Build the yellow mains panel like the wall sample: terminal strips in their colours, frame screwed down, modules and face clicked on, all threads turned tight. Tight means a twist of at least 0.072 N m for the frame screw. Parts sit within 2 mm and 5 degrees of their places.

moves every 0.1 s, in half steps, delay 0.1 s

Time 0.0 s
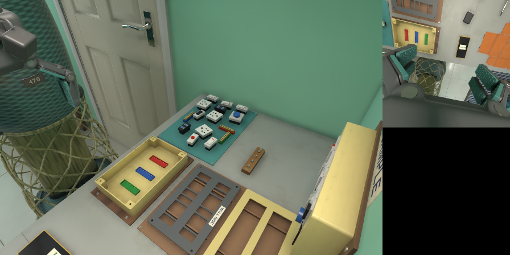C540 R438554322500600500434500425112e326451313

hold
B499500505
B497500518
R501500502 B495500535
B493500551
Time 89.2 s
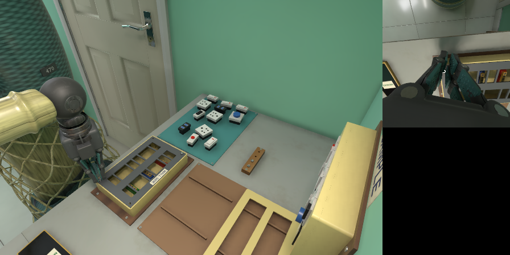C540 R433621353500600500590500544008e352551264

R516504500501606498500e512506503
R517504498500606500500e510502501
R516504494500606500500e508502502
R515504491501608498500e500502500
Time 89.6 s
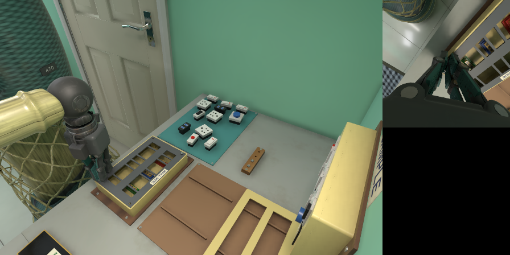C540 R436621353500600500595500469008e355552264

R513504489499608498500e500508500
R510504486498608499500e495506497
R508504484500610500500e492504498
R505504483500610500500e488506497
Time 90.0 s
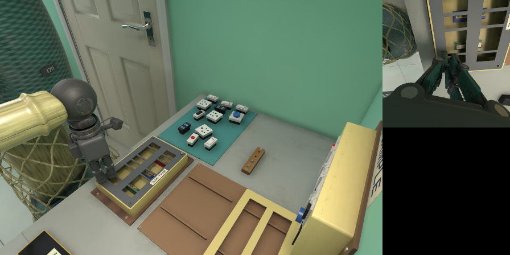C540 R439621350500600500543500410008e356552264

R501504482498610499500e485502496
R496504483498610499500e483502495
R494504484498612499500e483506495
R489504485498610499500e482504497
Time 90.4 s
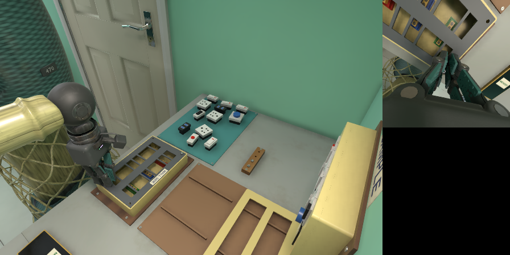C540 R439621347500600500464501407008e353553264

R488504489498606499500e483504495
R486504490500606500500e482504497
R485504494500604500500e482504497
R485504496500604500500e484504500
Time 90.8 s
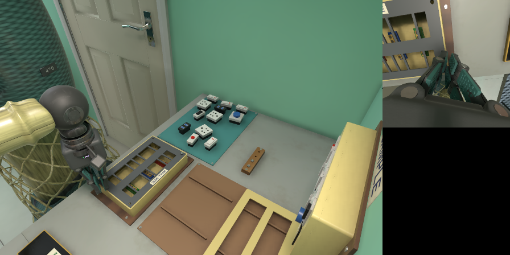C540 R436621344500600500408501461008e348554263

R486504498499590502500e490506499
R489504501499570502500
R493504502499544502500
hold
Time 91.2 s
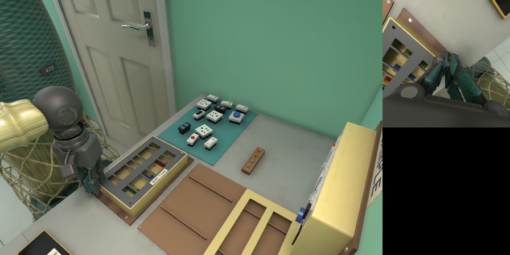C540 R434621344500600500402500519008e345554263

hold
R504502501496476501510
R508502502494448500508
R514498504496422501500e516500500
